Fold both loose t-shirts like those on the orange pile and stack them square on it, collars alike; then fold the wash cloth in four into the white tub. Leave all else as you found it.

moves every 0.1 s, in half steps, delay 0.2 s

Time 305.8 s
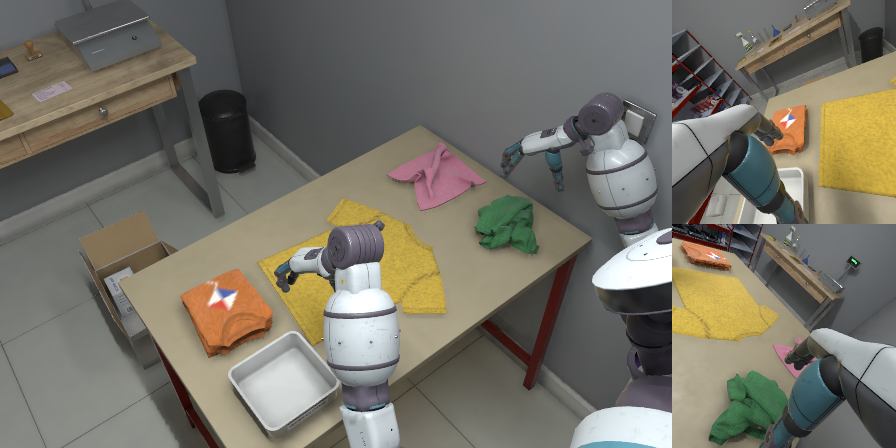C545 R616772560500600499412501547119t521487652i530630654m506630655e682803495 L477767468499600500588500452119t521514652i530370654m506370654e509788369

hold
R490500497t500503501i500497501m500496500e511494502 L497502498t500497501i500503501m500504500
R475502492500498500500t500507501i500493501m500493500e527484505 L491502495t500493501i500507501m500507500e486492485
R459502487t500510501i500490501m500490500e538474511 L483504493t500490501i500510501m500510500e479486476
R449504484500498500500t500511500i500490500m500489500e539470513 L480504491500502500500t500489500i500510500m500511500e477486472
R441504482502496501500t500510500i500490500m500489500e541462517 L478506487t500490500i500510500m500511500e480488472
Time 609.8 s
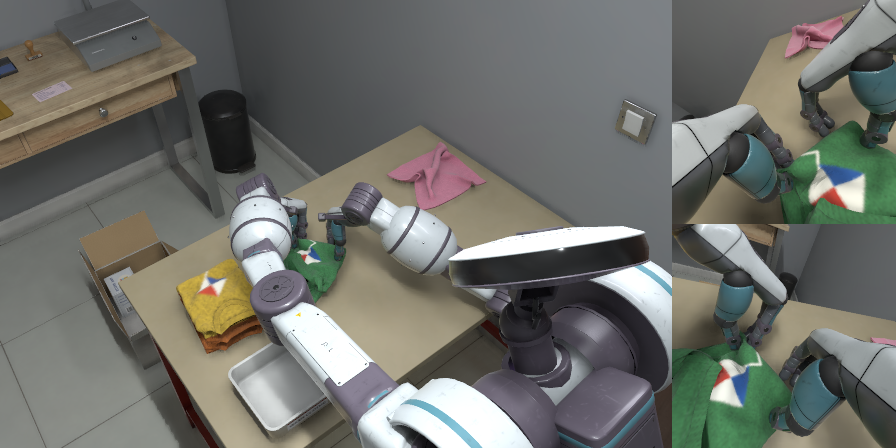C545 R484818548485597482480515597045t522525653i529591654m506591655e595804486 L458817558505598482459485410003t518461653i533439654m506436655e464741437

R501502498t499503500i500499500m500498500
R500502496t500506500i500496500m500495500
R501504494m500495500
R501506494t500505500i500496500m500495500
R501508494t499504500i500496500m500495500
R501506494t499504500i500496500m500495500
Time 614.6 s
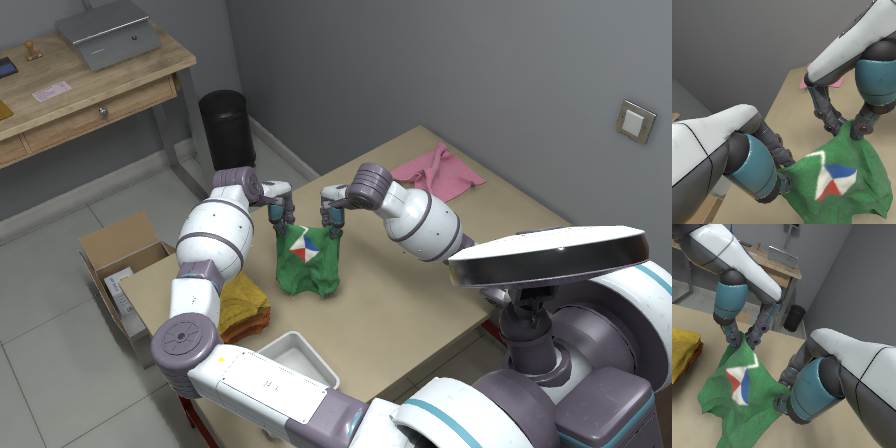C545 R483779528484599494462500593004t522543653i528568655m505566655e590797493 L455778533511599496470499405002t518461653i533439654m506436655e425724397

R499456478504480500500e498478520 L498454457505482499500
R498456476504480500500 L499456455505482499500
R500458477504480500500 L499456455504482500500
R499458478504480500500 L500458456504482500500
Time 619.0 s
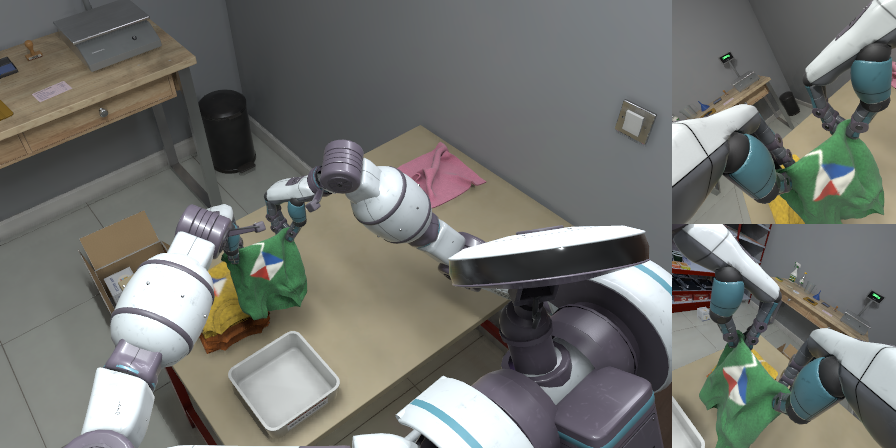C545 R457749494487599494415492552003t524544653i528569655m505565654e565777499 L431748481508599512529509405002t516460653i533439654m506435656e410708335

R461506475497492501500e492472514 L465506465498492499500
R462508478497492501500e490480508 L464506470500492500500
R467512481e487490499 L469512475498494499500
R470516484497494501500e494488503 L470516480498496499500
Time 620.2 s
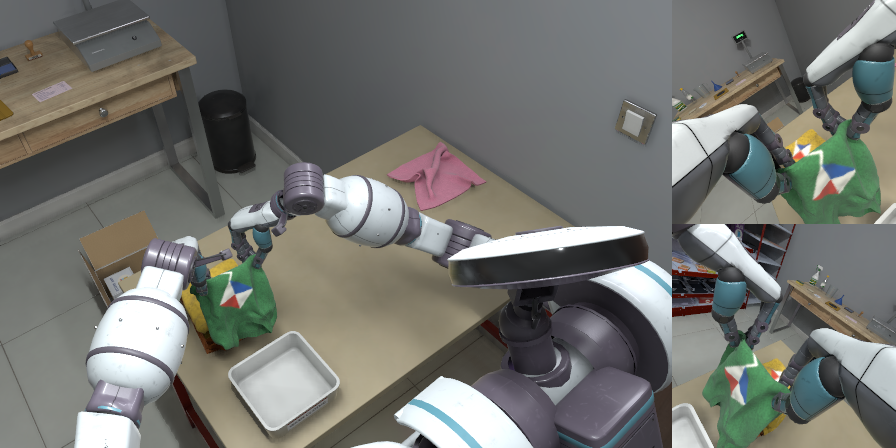C545 R439758485490599489410495544003t525544653i528569655m505564654e561771501 L415758469509599509538505408002t516460653i533439654m506435656e411712324

L500500500
hold
hold
hold
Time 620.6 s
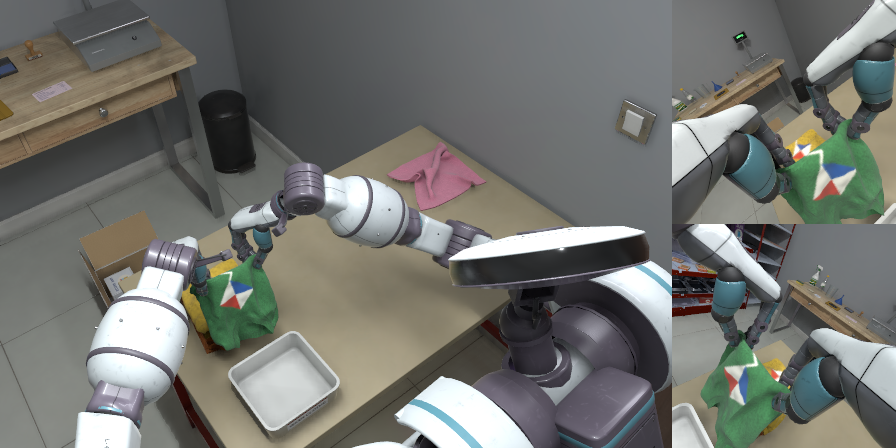C545 R440758486490599489410495544003t525544653i528569655m505564654e561772501 L415758469509599509538505408002t516460653i533439654m506435656e411712325

hold
hold
hold
hold
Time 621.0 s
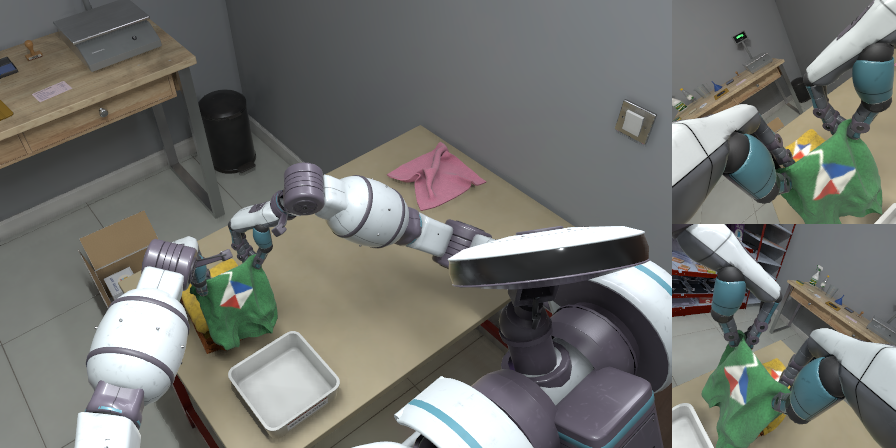C545 R440758485490599489410495544003t525544653i528569655m505564654e561772501 L415758469509599509538505408002t516460653i533439654m506435656e411712325

hold
hold
hold
hold
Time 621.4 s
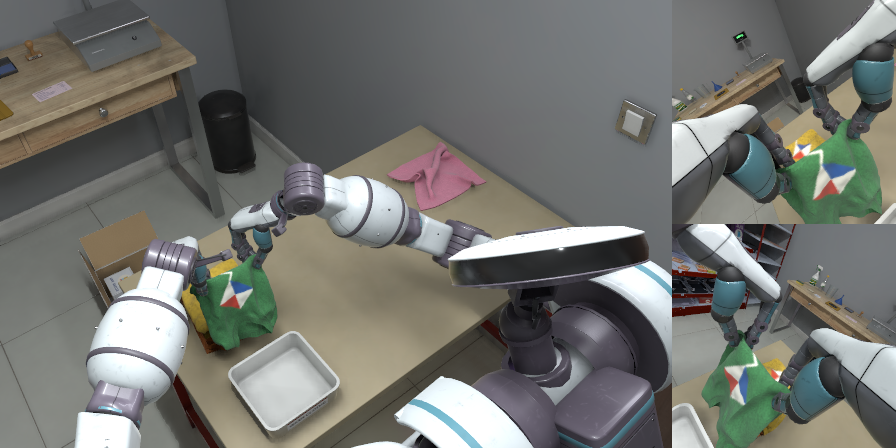C545 R440758485490599489410495544003t525544653i528569655m505564654e561772501 L415758469509599509538505408002t516460653i533439654m506435656e411712325

hold
hold
R502508504 L501510503e500498504
R503520506498500499500 L501520505e499498509
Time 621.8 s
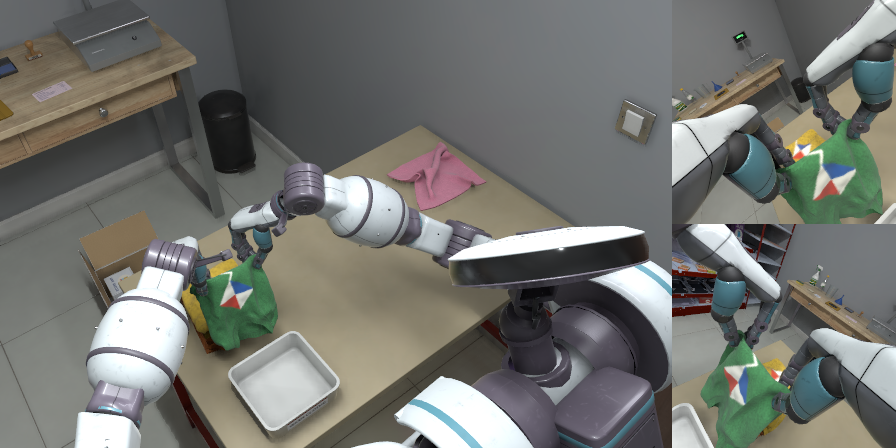C545 R440758486490599489410495544003t525544653i528569655m505564654e561772501 L415758469509599509538505408002t516460653i533439654m506435656e411712325

R504528509 L502528508498500499500
R502530513 L501528510
R500534516498500499500 L497532512498500499500
R497534517 L495532516498500499500
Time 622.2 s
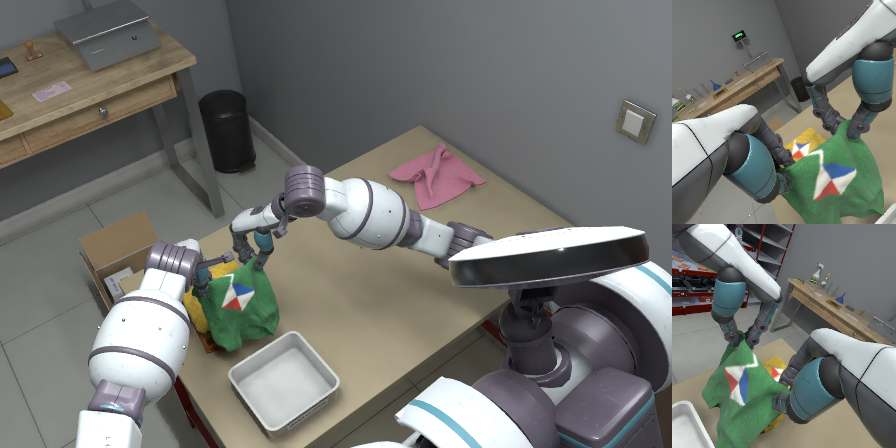C545 R440762487490599488410496544003t525544653i528569655m505564654e564774501 L416762470509599508538504408002t516460653i533439654m506435656e411712326

R493530519498500499500 L492530518498500499500
R489526523498500499500 L488526521498500499500
R484520528498500499500 L481520524498500499500
R479518532498500499500 L477516531498500499500
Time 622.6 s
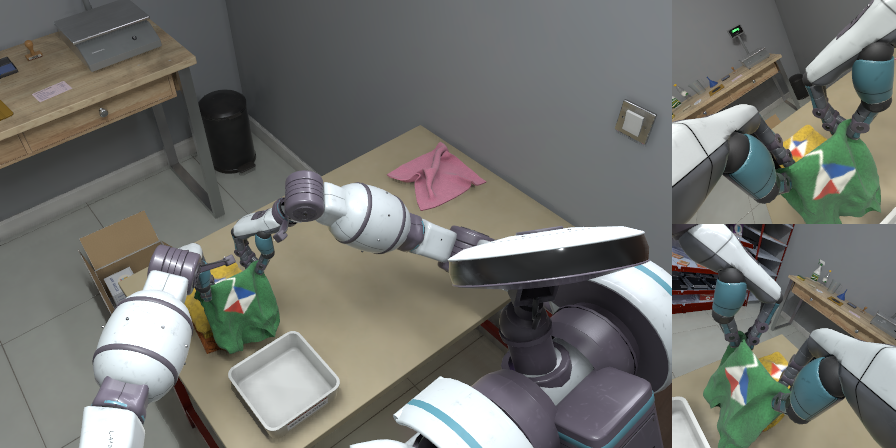C545 R439769490491599487410497544003t525543653i528569655m505564654e565776500 L415768474510599507538503408002t516460653i533439654m506435656e411714331

R476516537498500499500 L475514534498500499500e498500536
R475516539497500498500 L473514535498500499500e498498538
R475516539 L473514535498500499500
R475516534498500499500 L474516533498500499500
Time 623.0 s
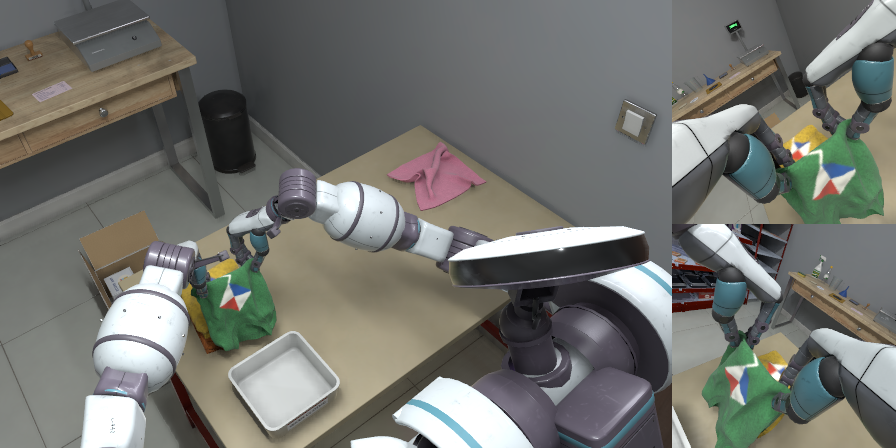C545 R434772496492599486410499544003t525543653i528569655m505564654e562775500 L410772480511599505538501408002t516460653i533439654m506435656e410715338

R476518532498500499500m501491496 L475520531498500499500
R476518532498502499500 L476518530498498499500
R478520533498502499500 L476518530498498499500
R478522533497500498500 L476518530497500498500
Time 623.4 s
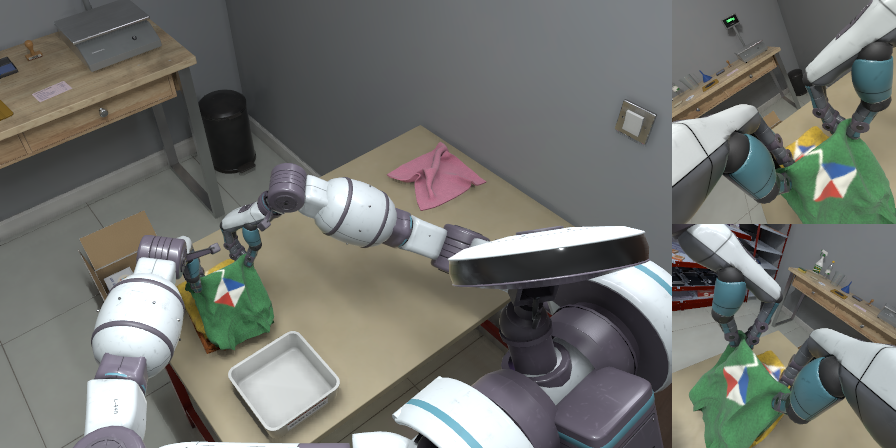C545 R429776503494598484410501544003t525543653i528569655m506564654e559773499 L405775487512599504538499408002t516460653i533439654m506435656e410717346

R478522533 L476520530
R477522531498500499500 L476522530498500499500e504504537
R480524530498500499500 L477524528498500499500
R480524530497500498500 L478522526497500498500
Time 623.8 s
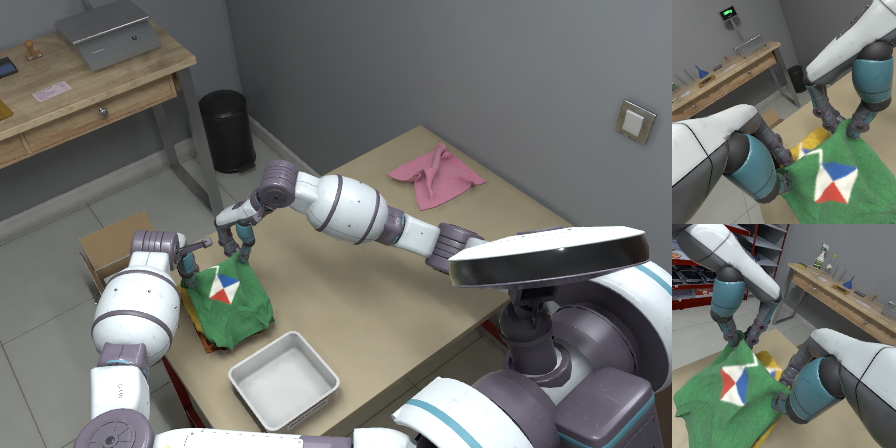C545 R425780509495598481410504544003t525543653i528569655m506564654e556771498 L400779493514599501538496408002t516460653i533439654m506435656e411719354

R481530528497500498500 L479526525
R479530527497500498500 L480528526497500498500
R482532527 L479530525
R482530527497502498500 L479530525497500498500
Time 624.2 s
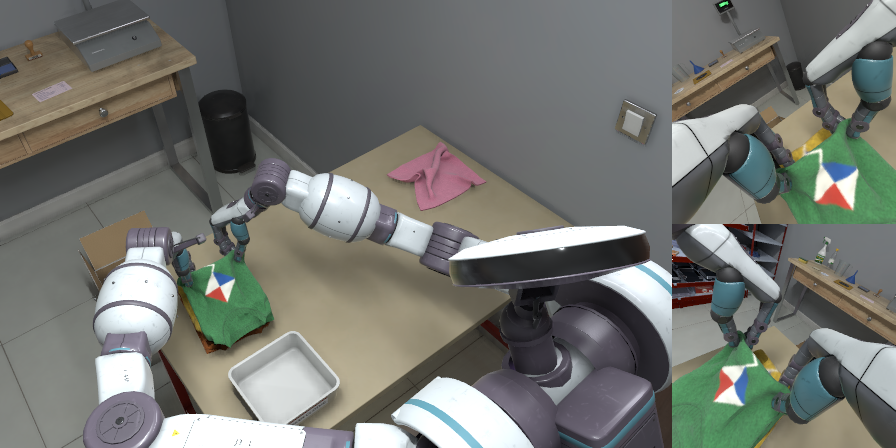C545 R420786515497598478410507543003t525543653i528569655m506564654e552769497 L396785499516599499538493408002t516460653i533440654m506435656e412721362

R483530525 L481530521
R484528523498500499500 L483530520498498499500
R488530521498500499500 L485528517498498499500e506506529
R490526517498500499500 L486524515497500501500
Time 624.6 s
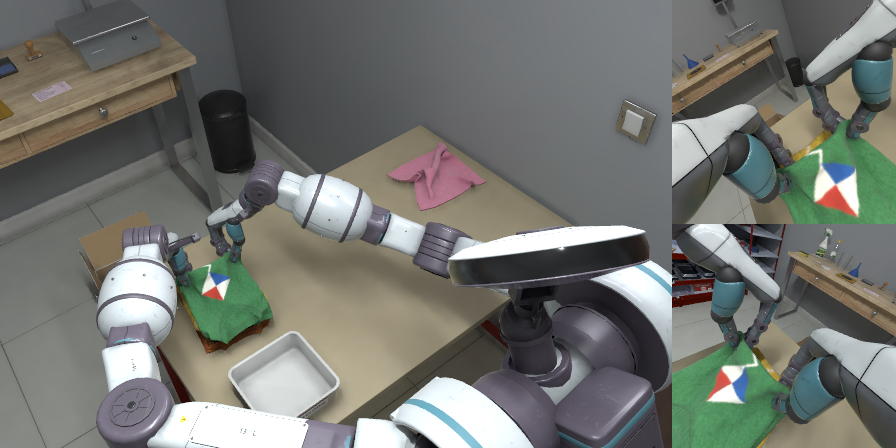C545 R416792520498597476410509544003t525543653i528569655m506564654e548767495 L392792504518598497538490408002t516460653i533440654m506435656e414725370

R492524514 L488520512
R493516512500500500500 L492516509498500499500
R497512510 L495510504
hold
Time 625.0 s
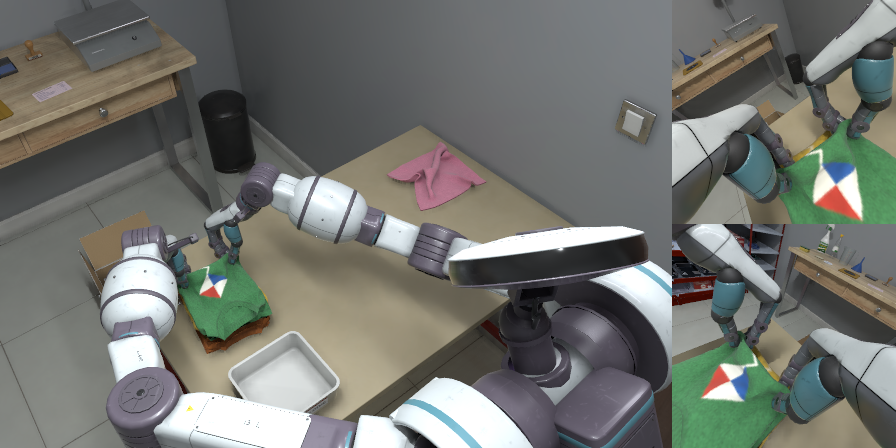C545 R414796523499597475410510543003t525543653i528569655m506563654e545766494 L390796507518598495538489408002t516460653i533440654m506435656e415726375

hold
hold
hold
hold
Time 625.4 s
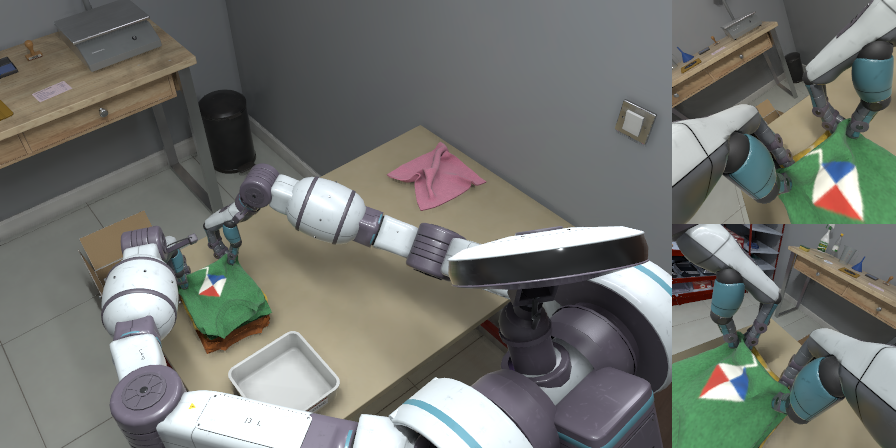C545 R414797523499597475410510543003t525543653i528569655m506563654e545766494 L390797507518598495538488408002t516460653i533440654m506435656e416726375

hold
R499502506t500526490i501482492m501493496 L495500504t508472491i496515493m500510495
R497502510t498513495i502493496m500503498 L493500508t507484495i497503497m500499497
R496504511t497495499i502511500m500512500 L493502508502500501500t505502499i498486501m500490498
R494504510502500501500t496486500i502518500m500517500 L491502507t505511500i498476500m500483499
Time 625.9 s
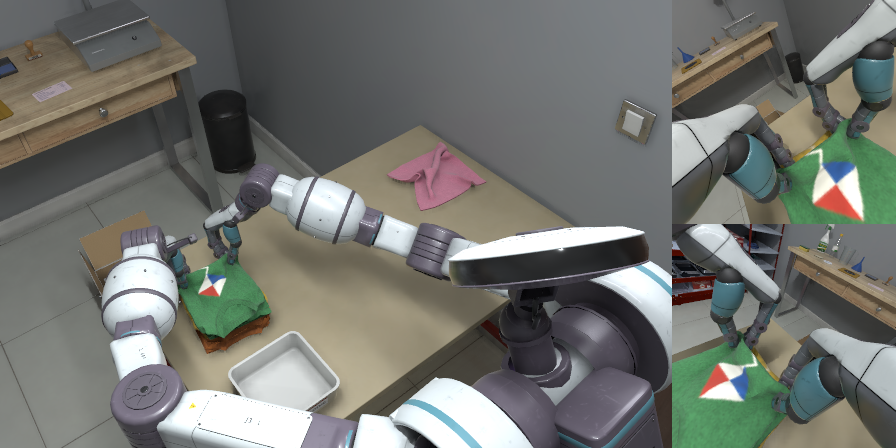C545 R413797524499597475410510543004t525544653i529570655m506567654e545766494 L389797508518598495538488408004t517459653i532436655m506433655e416727376

R496502507t496483501i501517500m500516500e500492504 L492502505503500502500t504514501i498478500m500485499
R495498504503500502500t498487501m500514501 L497500505t501512501i498483499m500485500
R497498505503500502500t500496500i500503500m500507501 L498500503502500504500t500504501i499494500m500493501
R499498502503500502500i500499500 L498498503504500505500i500499500m500497501
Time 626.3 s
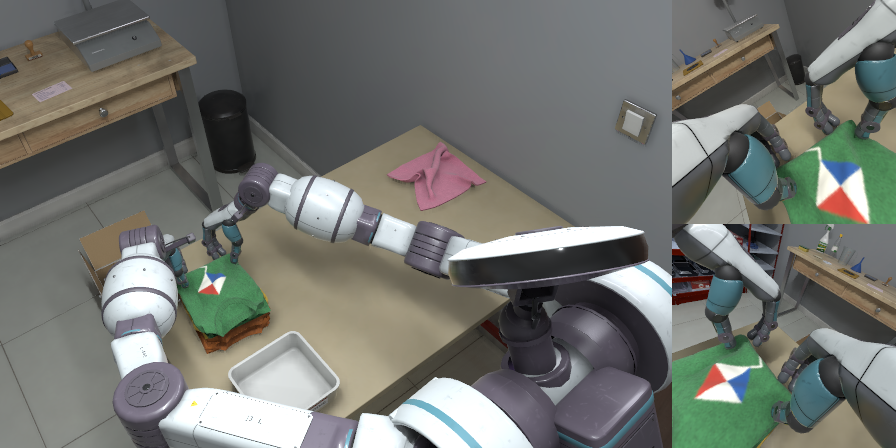C545 R412798526498597477410509544037t521529653i530588655m506584654e544764494 L388797509517598497538490408036t522471653i530413655m506416654e416727377

R499496502505500503500 L499496502505500503500t500498500i500502501
R499492502505500503500t500501500 L500492500503500502500i500502500
R499490502503500502500 L499488502503500502500i500501500
R499486502503500502500 L499486502503500502500
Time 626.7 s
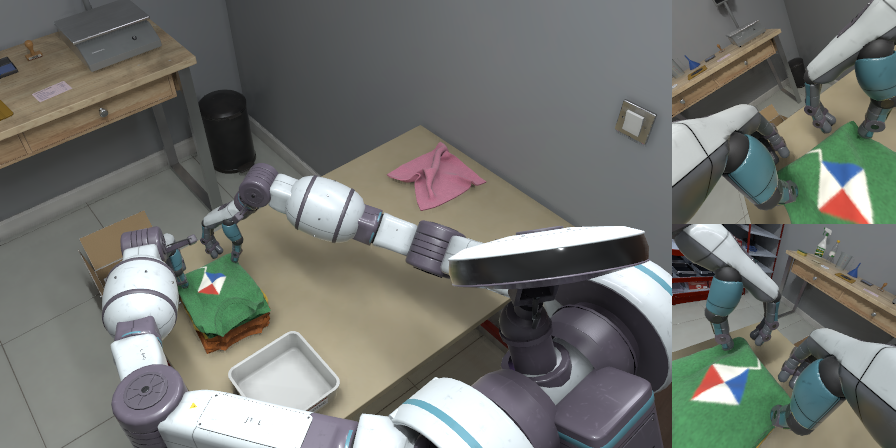C545 R412797526496598480410506544038t521529653i530587655m506587655e545765494 L387796510515599499538494408038t522471654i530413655m506413655e416727375

R500480500503500502500 L502482501503500502500
R501474498504500505500 L503474499505500503500
R501466498504500505500 L501464498505500503500
R502460497505500503500 L500458496505500503500
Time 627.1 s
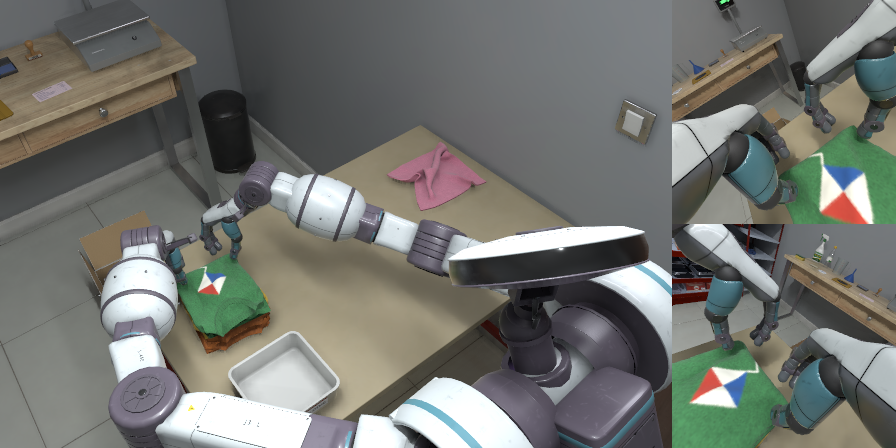C545 R412793527494598482410503544038t521529653i530587655m506587655e546765495 L388792510513599502538497408037t522471653i530413655m506413655e415726373

R503452495503500502500 L503452495503500502500e494474487
R504450493502500501500 L506450494e496470484
R507448492 L506446494
R507448492 L505450491500500500500
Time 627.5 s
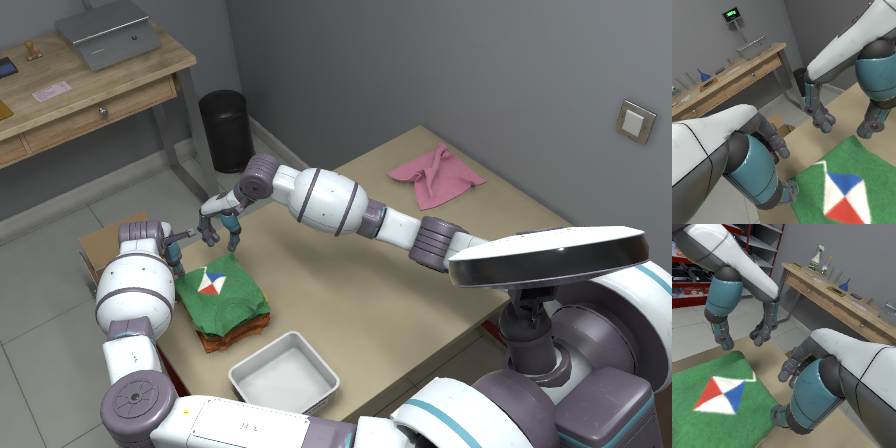C545 R412784526492599485410500544038t521529653i530587655m506587655e547763497 L388783509511599505539500408037t522471653i530413655m506413655e414721370

R505468496 L504468493
R501486498
hold
hold
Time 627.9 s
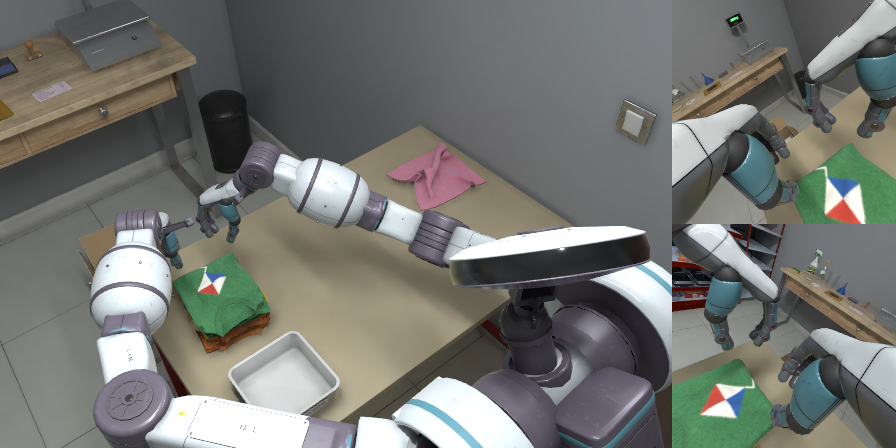C545 R413776525492599485410500544038t521529653i530587655m506587655e547760498 L389776508511599505539500408037t522471653i530413655m506413655e413718368

R516498509500504500500t500501500i500499500m500497500 L502496504t500498500i500502500m500502500
R533492515502510501500t500501500i499500500m500499500 L507494504502502501500i500501500m500501500
R547490523503512499500t500507499i500496499m500497499 L511492504t500492498i500505499m500502499
R551488523503514499500t500501500i500499500m500498500 L516494505t500499500i500502500m500501500
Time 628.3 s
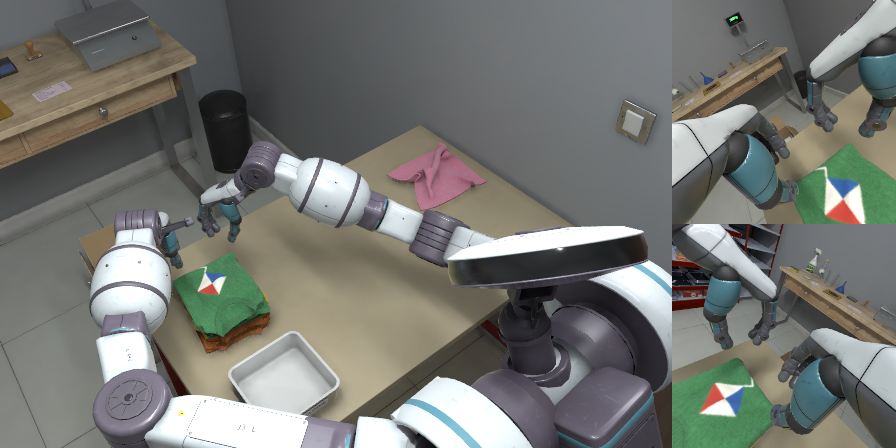C545 R418776527492599486412499548036t522530653i530586654m506585655e550762499 L389775509511599505538501407034t522469653i530415655m506414655e413718368

R557488529503516499500m500499500e550512525 L515492506499502502500t500497500i500502500m500501500
R563490530503518502500t501507498i500495499m500496499e555512528 L517494507501502503500t500492499i500505499m500503500
R569488536504520500500t500500501i500499500m500499500 L518494508502502501500t500501500i501500500m500501500
R575488537503520499500t500501500m500499500 L521492508502502501500t499502500i500499500m500501500
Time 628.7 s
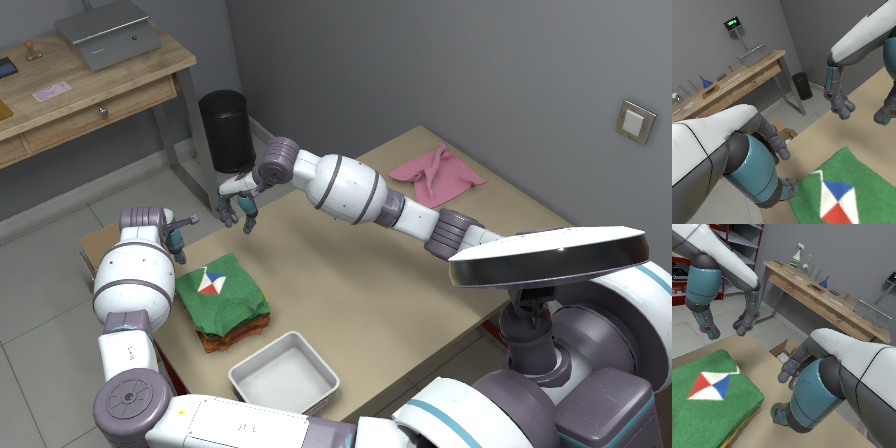C545 R430773533489599490419497558027t522535652i530582654m506582654e560765504 L393774510510599506537502407024t522463652i530419654m506416654e413718369

R579490539503520499500t500505499i500497499m500498499 L523494509501504503500
R581494540503522499500t500499500i500500501m500501500 L524496510501504503500
R581496540503524499500 L526498511502506501500e500492507
R579500539504526498500i500502501 L528498512500508500500
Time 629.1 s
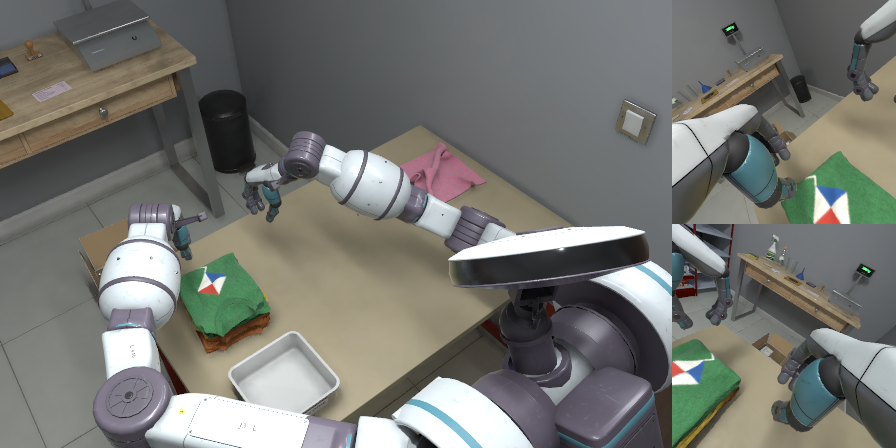C545 R446771541488599494429495570026t522536652i530582654m506582654e573768508 L397773512509599506535503406029t521466653i530417654m506417654e414717369

R579500539504526498500 L528498512499510502500
R579504539505528496500 L529500514499514502500
R580506542503530495500e553502513 L530502516501516503500
R580506542502530497500 L532502517501516503500
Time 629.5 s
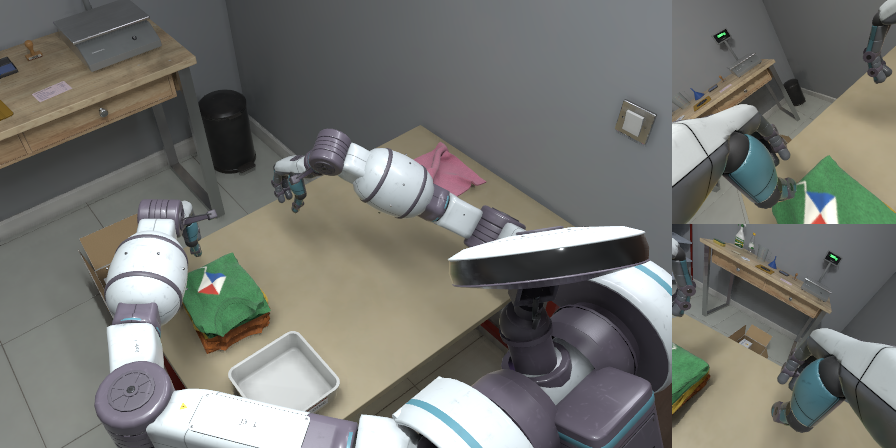C545 R461771549488599499442494581030t522533653i530583655m506583654e585771511 L403772514508600506528503404029t521466653i530417654m506417654e414717371

R581508540502528497500 L535502516499514502500
R581510540503528495500 L537502517500514500500
R580510542503530495500 L537500517500516500500
R578512541503530495500e545502506 L537502517499516502500
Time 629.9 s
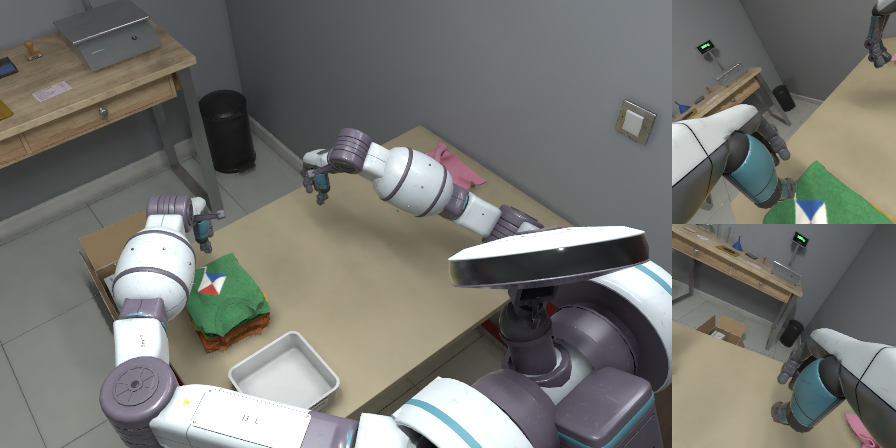C545 R478773557490599503460493591030t522533653i530583655m506583654e596773512 L410773517507600505517504402029t521466653i530417654m506417654e415718374

R578512541503530495500e547500507 L537502520499516502500
R578514541503530495500e545500503 L539502521501516503500e507498520
R578516541502530497500e542502499 L538502518501514503500
R576514540504528498500e542502499 L538502518499514502500
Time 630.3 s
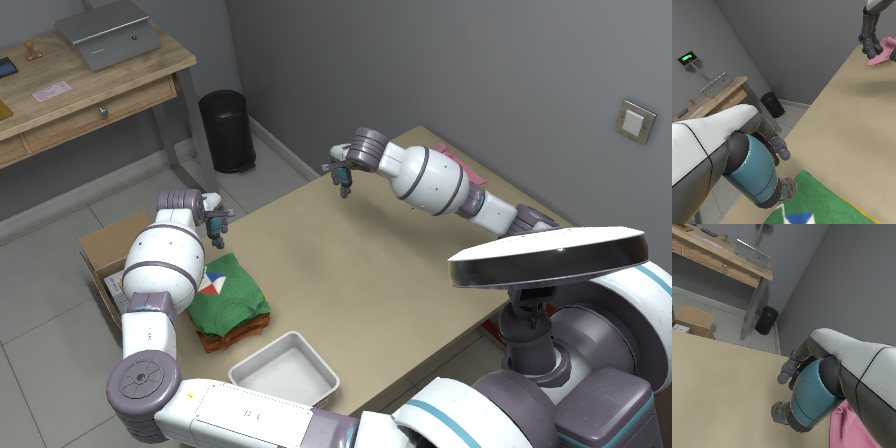C545 R495776566493600507481492598030t522533653i530583655m506583654e606773513 L418773521506600504505503400029t521466653i530417654m506417654e416719379

R575516537502528497500e539504500 L538504518499516502500
R576518540502528497500e537502501 L538504518499518502500
R578520541500528496500e538502499 L540504519502518501500
R581524540499526497500e541502497 L542506520502518501500
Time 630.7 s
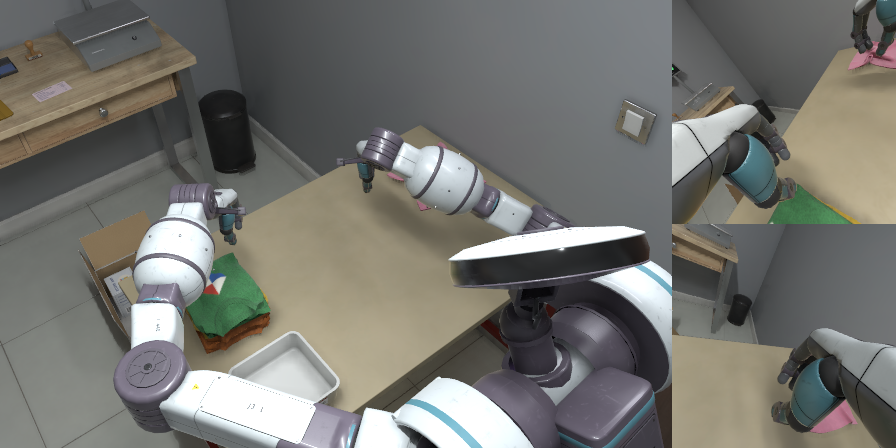C545 R511779574496599509501491600030t522533653i530583655m506583654e614774513 L426774524505600503494503400029t521466653i530417654m506417654e418719383

R581530540498524496500e542504495 L543508518501518503500
R582532541499524497500e542504495 L544508519501520503500
R579540539498526499500e539506493 L546512520501520503500
R576544540498526499500 L542512520501520503500
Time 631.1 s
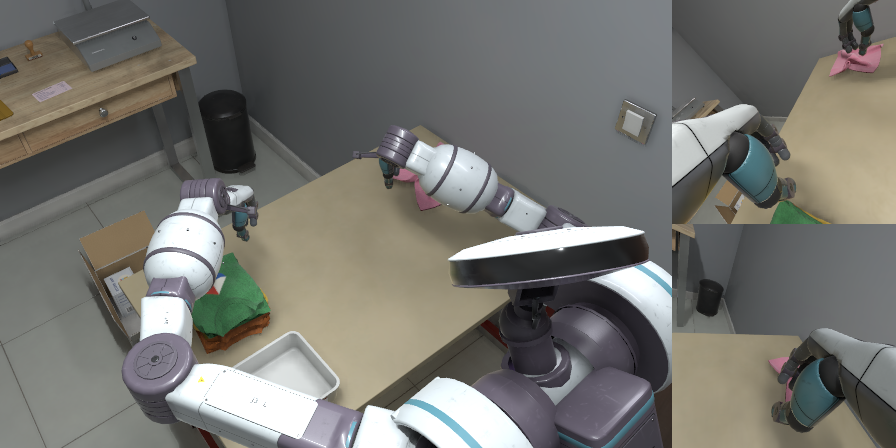C545 R528785583500600509519491598030t522533653i530583655m506583654e623775511 L434775528503600503480504402029t521466653i530417654m506417654e420721388

R568546538497524498500 L538512518501518503500
R561546534498524496500 L535512516499518502500
R550548529499522497500 L530510513499516502500
R538546527498518499500 L524508510502514501500
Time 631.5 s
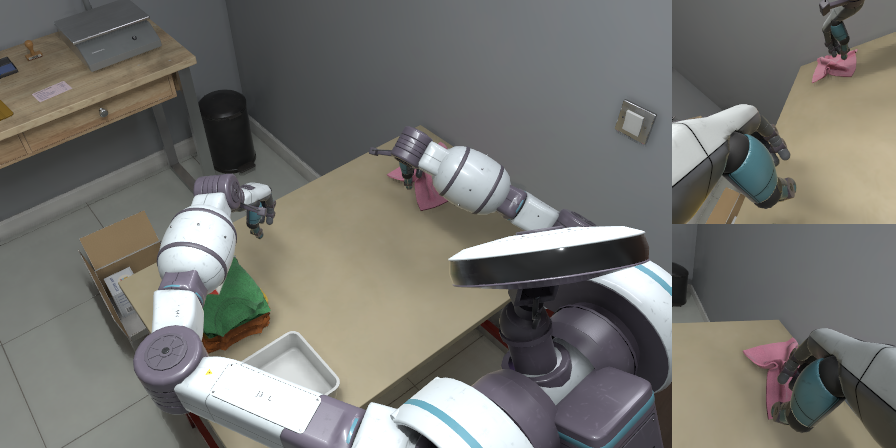C545 R544795591502600506538493592030t522533653i530583655m506583654e629777509 L444778532502600503465503406029t521466653i530417654m506417654e423724394

R529548522497514501500 L518508506502512501500
R522550518497510501500e507508492 L513506505500508500500
R518550513497506501500e509508493 L511506504500506500500
R515542511497504501500e506508494 L507504504500506500500
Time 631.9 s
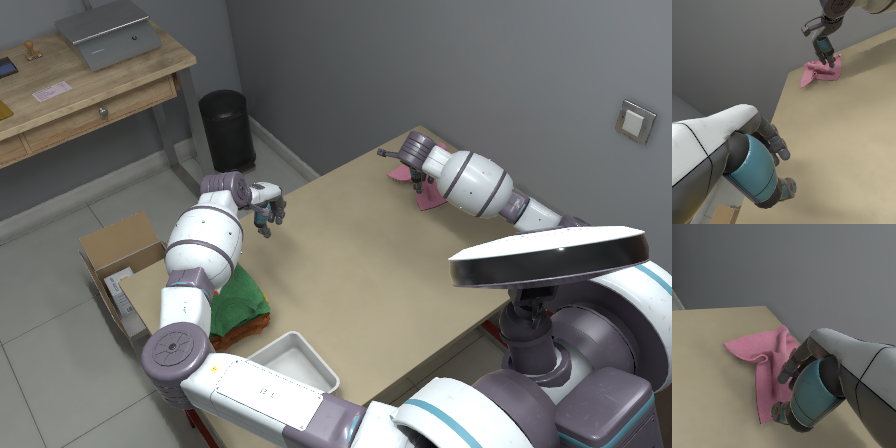C545 R549804595502600504546495589030t522533653i530583655m506583654e631779508 L447779533501600503459503409029t521466653i530417654m506417654e424726396

R507528504 L504504500
R501510503499502502500
hold
hold
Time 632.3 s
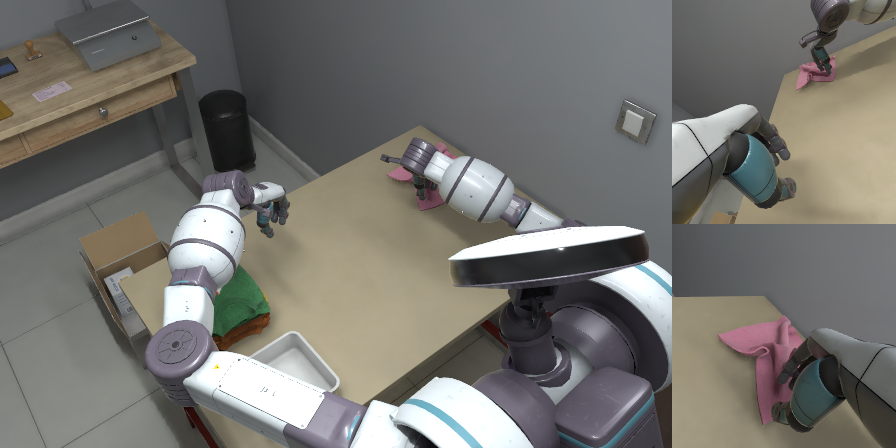C545 R551810596502600502548497588030t522533653i530583655m506583654e631780507 L448780534501600503456503410029t521466653i530417654m506417654e425726397

hold
hold
R502512501
R502526501
R502534501
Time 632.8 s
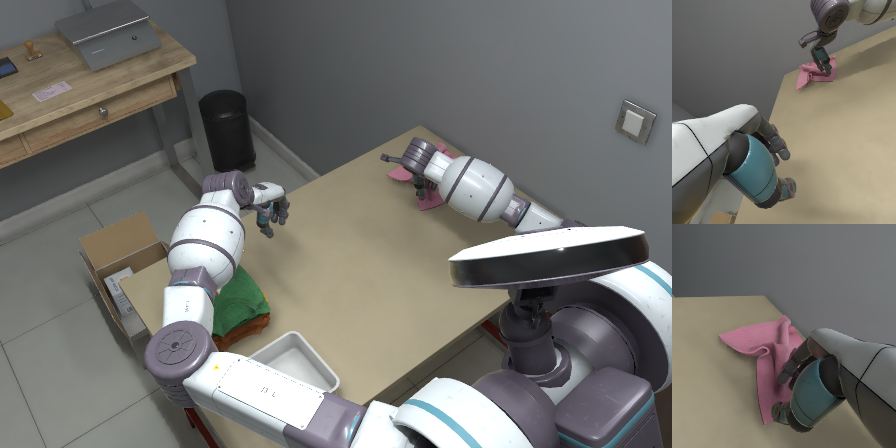C545 R551810596501600502548497588030t522533653i530583655m506583654e631781507 L448780534502600503456503410029t521466653i530417654m506417654e425726397

R503530502
R503526502
R502522501
R500516500
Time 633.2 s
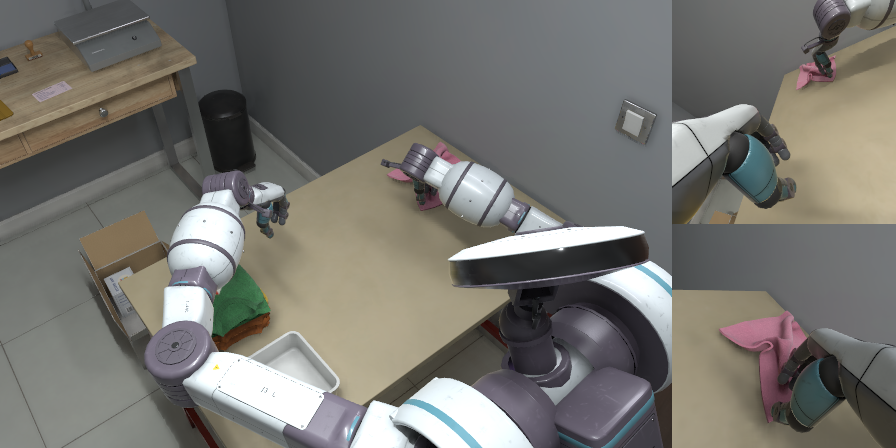C545 R552817597501600502548497588030t522533653i530583655m506583654e632783505 L448780534502600503456503410029t521466653i530417654m506417654e425726397

R501512498
hold
hold
hold
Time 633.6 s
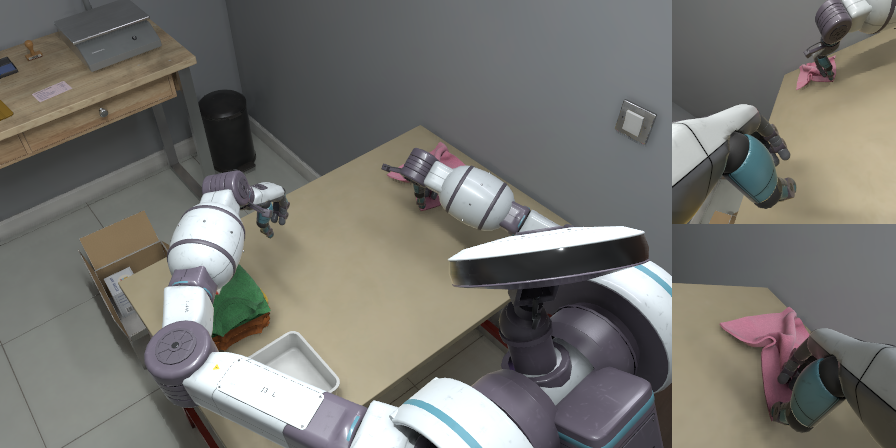C545 R552820596501600502548497588030t522533653i530583655m506583654e632784504 L448780534502600503456503410029t521466653i530417654m506417654e425726397

hold
R502502504t500503500i500496500m500497500
R503500506t500505500i500495500m500495500
R503500506i500495500
R503502506t500504500i500495500m500495500
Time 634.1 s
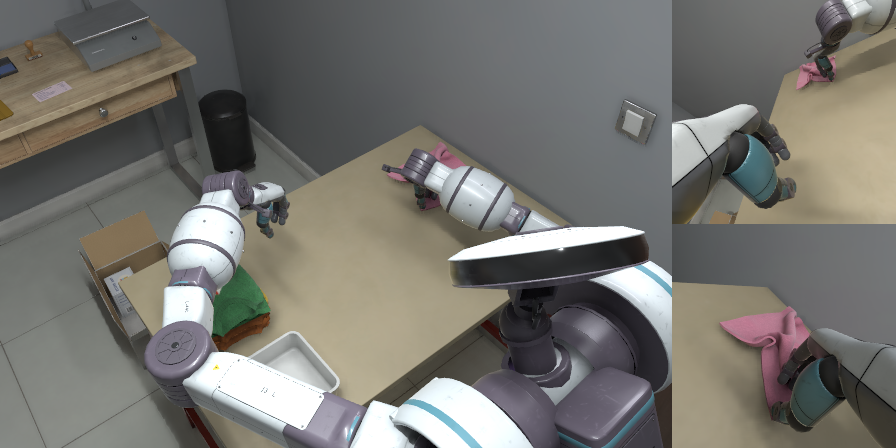C545 R553820597501600502548497588023t522536653i530579655m506580654e632784504 L448780534502600503456503410029t521466653i530417654m506417654e425726397

R501502505t500503500i500495500m500495500
R501500505t499503500i500495500m500495500
R502500504t499503500i500494500m500495500
R502502504t500504500i500494500m500495500
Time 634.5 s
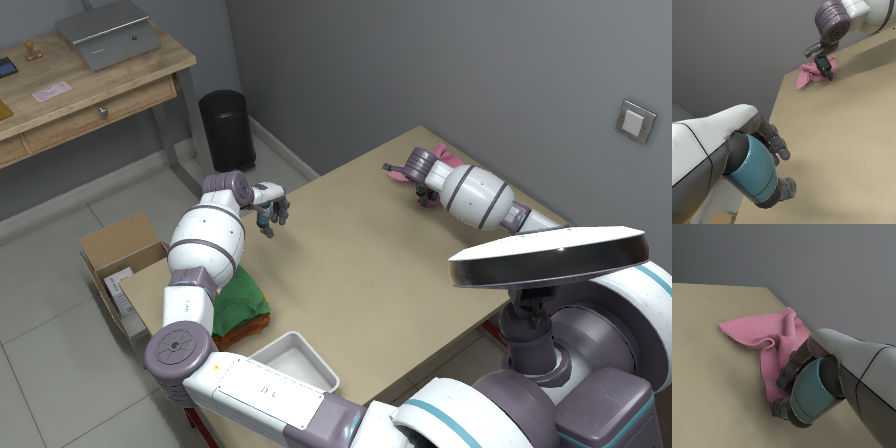C545 R553820598501600502548497588015t522540653i530574655m506575654e632783505 L448780534502600503456503410029t521466653i530417654m506417654e425726397

R502502504t500504500i500494500m500495500
R502500504t500504500i500494499m500495500
Rt500504500i500493499m500495500
R501502503t500505500m500495500
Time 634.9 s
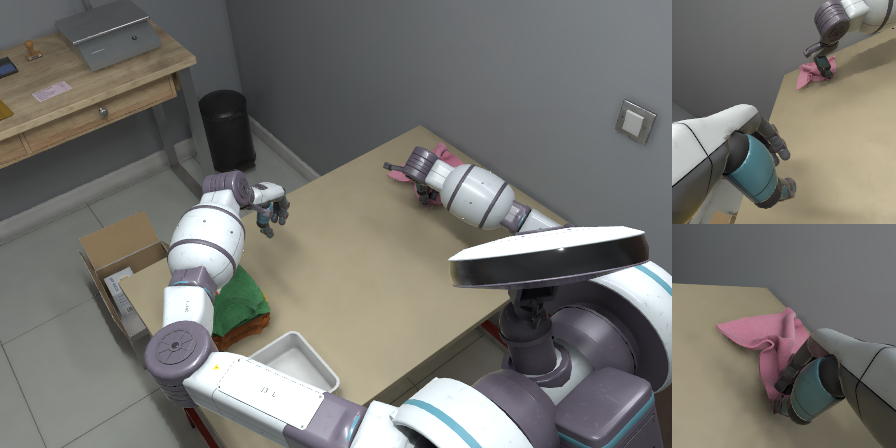C545 R554820599501600502548497588004t521543653i530567655m506568655e632783505 L448780534502600503456503410029t521466653i530417654m506417654e425726397

Rt500506500i500494500m500494500
Rt500502499m500494499
Rt500507498m500498499
Rt501511497i499493498m500497498
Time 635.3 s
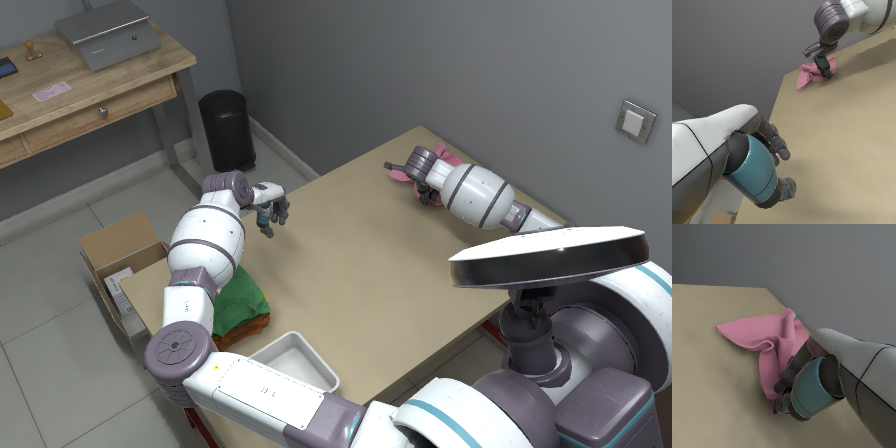C545 R554820599501600502548497588001t521543654i530565655m506564656e632783505 L448780534502600503456503410029t521466653i530417654m506417654e425726397

Rt501514496i499492497m500497498
hold
hold
R496494495t502519494i499488495m501494497
